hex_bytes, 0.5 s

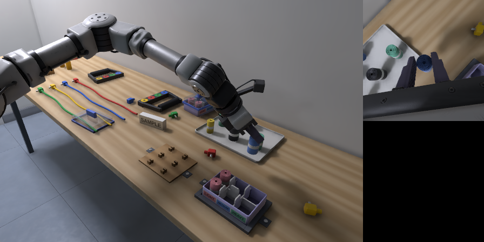R 208 372 560, 65 75 11, 17 0 -99, 28. Base. Camera 499, 1 51 86, 100 -1 0

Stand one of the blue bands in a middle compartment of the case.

50EC405AF7247FA8E7FF1800800800
